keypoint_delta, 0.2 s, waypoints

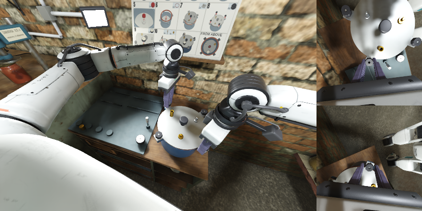R 178 396 167, 0 100 0, -76 0 -65, 42. L 52 392 395, 0 100 0, -51 0 -86, 28. Base. Head 25 46. Camera 567, 0 72 69, 100 0 0

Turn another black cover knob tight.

R500499500500501500500501500 L500505500506499510494499490 B500500500 E500499
